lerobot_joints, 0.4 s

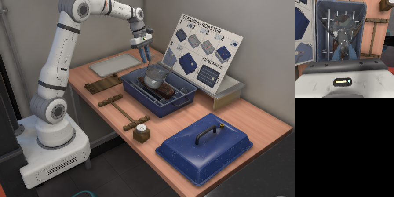R joints -15 25 91 -22 68 -75, 606 71 1078, 5 -34 -94, -99 -16 0, 22. Torso joints 504. Base. Camera -194 -1014 1781, 49 66 -57, 80 -60 -2
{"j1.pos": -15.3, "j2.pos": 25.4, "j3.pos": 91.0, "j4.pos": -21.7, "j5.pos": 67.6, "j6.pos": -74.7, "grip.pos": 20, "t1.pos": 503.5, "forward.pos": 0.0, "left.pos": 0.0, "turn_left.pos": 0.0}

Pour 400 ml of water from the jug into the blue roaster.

{"j1.pos": -24.6, "j2.pos": 26.5, "j3.pos": 90.0, "j4.pos": -19.4, "j5.pos": 71.7, "j6.pos": -62.6, "grip.pos": 0, "t1.pos": 503.7, "forward.pos": 0.0, "left.pos": 0.0, "turn_left.pos": 0.0}
